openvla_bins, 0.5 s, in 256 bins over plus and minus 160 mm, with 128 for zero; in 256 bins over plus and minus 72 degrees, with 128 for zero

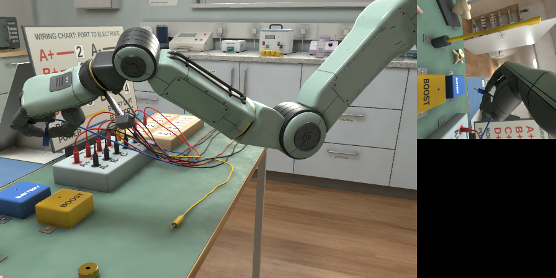R -316 -10 706, -39 53 75, -90 -8 -42, 0, tips 23 45 128, 25 69 130, 8 54 76, -13 52 67. Base. Camera 1084, 1 -95 -30

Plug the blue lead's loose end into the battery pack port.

72 160 137 167 109 129 0 128 128 128 128 128 128 128 128 128 128 128 128 128 128 128
